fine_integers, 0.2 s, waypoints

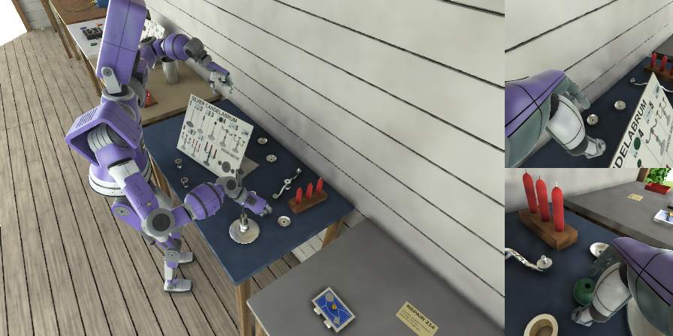R 522 -187 22, 27 33 -90, 78 -63 0, 39, tips 15 9 125, 15 84 126, 7 44 74, -10 40 66. L 381 265 332, 4 -34 -94, -100 -9 -1, 37, tips 15 -11 124, 15 -82 125, 6 -44 74, -10 -40 66. Base. Camera 424 -980 1035, 5 72 -70, 100 -8 -1
52154,-18700,2162,-26098,-12483,-5813,3938,1526,939,12481,1530,8367,12562,661,4386,7384,-991,4006,6592,38088,26493,33206,21305,-19551,3832,3686,1515,-1100,12391,1549,-8195,12547,640,-4375,7426,-998,-3991,6581,0,0,0

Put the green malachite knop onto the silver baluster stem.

52172,-18723,2173,-26130,-12504,-5841,3333,1526,1339,12481,1531,7968,12562,662,4382,7322,-992,4000,6526,38079,26461,33224,21303,-19551,3837,3688,1512,-1107,12392,1550,-8211,12548,642,-4381,7381,-1003,-4052,6503,9,10,-6
